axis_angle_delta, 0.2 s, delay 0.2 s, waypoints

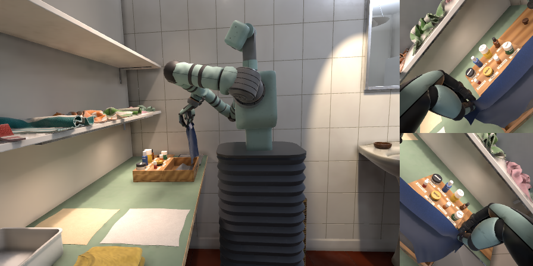R 346 -336 303, -10 0 -99, 99 5 -10, 0, tips 14 38 103, 18 47 105, 4 44 104. L 336 -148 301, -10 0 -99, -99 -5 10, 0, tips 12 -35 103, 18 -45 105, 3 -44 104. Base. Camera 77 1150 438, 14 -98 -14, -99 -14 -4

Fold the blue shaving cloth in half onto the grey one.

right position: 1.8 -1.4 -1.4; rotation: -0.59 -0.81 0.03 0.1; thumb: 0.3 2.6 -1.6; index: -0.2 -2.0 -1.1; middle: 0.0 -0.8 -0.4
left position: 1.6 -1.4 -1.7; rotation: -0.87 -0.44 -0.24 0.1; thumb: 0.5 -2.7 -1.5; index: -0.2 2.1 -1.1; middle: 0.1 0.9 -0.5
base: 0.0 0.0 0.0
